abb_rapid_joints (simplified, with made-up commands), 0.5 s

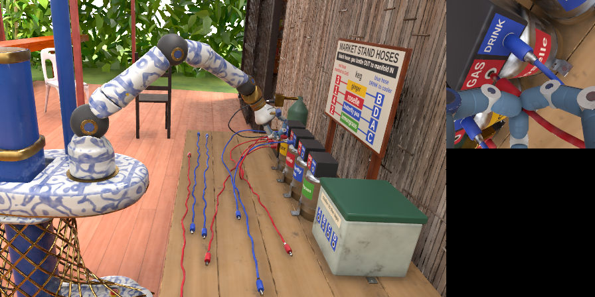R joints -15 42 16 78 131 -34 59, 713 237 188, 62 1 -78, -78 -1 -62, 4, tips 0 -8 128, 10 3 133, -10 4 133. Torso joints 499. Base. Camera 404 -1018 606, 7 93 -36, 100 -4 7
MoveAbsJ [-15.1,42.1,16.4,77.7,130.8,-33.8,58.6], v10, fine, tool0;
g_MoveTo 3.5;
Set_thumb [0.0,-8.1,128.4];
Set_index [9.6,2.8,132.9];
Set_middle [-10.4,4.1,132.7];
Set_torso [499.2];
Set_base [0.0,0.0,0.0];

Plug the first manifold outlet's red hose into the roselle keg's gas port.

MoveAbsJ [-15.5,44.0,16.4,75.4,130.6,-34.1,58.5], v30, fine, tool0;
g_MoveTo 0.0;
Set_thumb [0.0,-5.4,127.5];
Set_index [-3.3,-1.9,123.6];
Set_middle [1.8,-0.4,124.0];
Set_base [0.0,-0.1,0.0];
